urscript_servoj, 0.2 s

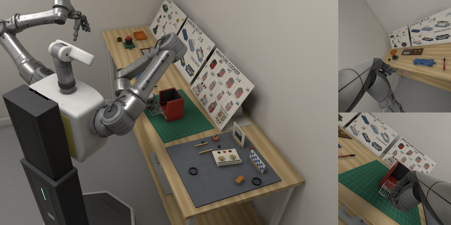R joints 116 29 -109 127 -113 88 -29, 470 -74 86, 17 -7 -98, 87 -45 18, 0, tips 17 43 134, 25 58 135, 7 58 135, -11 47 60. L joints 67 102 -24 137 94 -96 74, 465 381 378, 0 0 -100, -95 -32 0, 104, tips 9 10 133, 25 -112 135, 6 -113 135, -11 -113 131. Torso joints 623. Base. Camera -575 -926 1148, 64 44 -63, 59 -81 3
servoj([2.0291, 0.5059, -1.9059, 2.2120, -1.9645, 1.5334, -0.5121]) # right
rq_move(255) # right
set_thumb([0.017, 0.043, 0.134]) # right
set_index([0.025, 0.058, 0.135]) # right
set_middle([0.007, 0.058, 0.135]) # right
set_ring([-0.011, 0.047, 0.060]) # right
servoj([1.1675, 1.7758, -0.4222, 2.3825, 1.6482, -1.6825, 1.2969]) # left
rq_move(0) # left
set_thumb([0.009, 0.010, 0.133]) # left
set_index([0.025, -0.112, 0.135]) # left
set_middle([0.006, -0.113, 0.135]) # left
set_ring([-0.011, -0.113, 0.131]) # left
set_torso([0.623])
set_base([0.000, 0.000, 0.0000])

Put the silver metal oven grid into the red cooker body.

servoj([2.0286, 0.5150, -1.9104, 2.2089, -1.9711, 1.5281, -0.5214]) # right
set_thumb([0.017, 0.058, 0.128]) # right
set_index([0.024, 0.049, 0.131]) # right
set_middle([0.006, 0.052, 0.131]) # right
set_base([0.000, 0.000, 0.0004])
